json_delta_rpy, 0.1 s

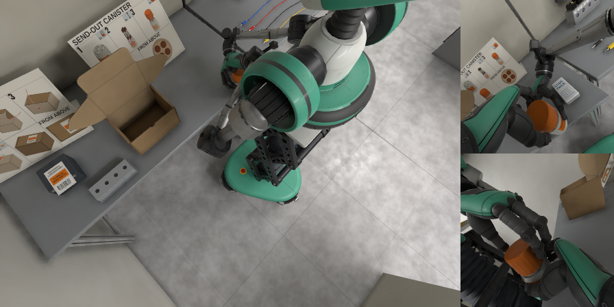R 295 6 929, -92 7 -38, 6 100 3, 51, tips 15 11 124, 21 77 126, 4 79 125, -12 80 122, -29 74 108. L 301 5 989, 0 -1 -100, -100 9 0, 68, tips 15 -5 125, 24 -88 126, 6 -88 125, -10 -40 66, -22 -39 59. Base. Camera -124 526 1846, 21 -25 -94, -72 -69 2

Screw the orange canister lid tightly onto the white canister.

{"right": {"grip": 0.38}, "left": {"grip": 0.64, "thumb": {"thumb_x": 0.0, "thumb_y": -4.7, "thumb_z": 0.0}, "index": {"index_x": 0.0, "index_y": 4.8, "index_z": 0.0}, "middle": {"middle_x": 0.0, "middle_y": 6.2, "middle_z": 0.0}}}
